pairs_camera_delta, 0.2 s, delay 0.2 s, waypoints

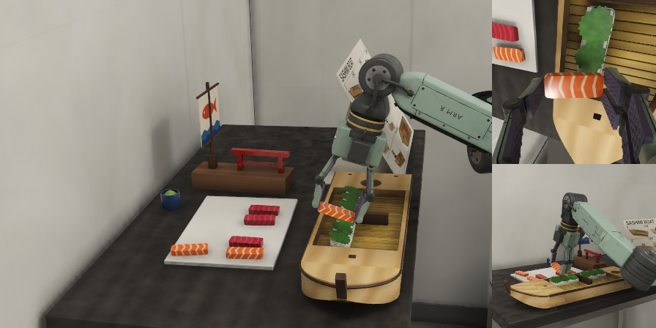R 167 73 1342, -25 91 33, 96 28 -3, 67. Base. Camera 652, -5 -94 -34

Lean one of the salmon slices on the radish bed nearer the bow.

position x=+27 y=+25 z=-17 rotation rx=+3.2 ry=+5.3 rz=+5.8 grip=-1 | base forward=+0 left=+0 turn_left=+0.0
